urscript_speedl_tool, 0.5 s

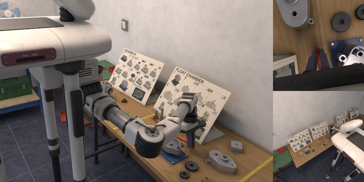R 304 711 934, 16 97 -19, -76 0 -65, 11. Base. Camera 753, 2 43 90, 100 -6 0

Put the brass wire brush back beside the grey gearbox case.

speedl(in_tool([-0.002, 0.002, 0.020, 0.00, -0.01, 0.01]), a=5)
rq_move(255)
set_base([0.000, 0.000, 0.000])
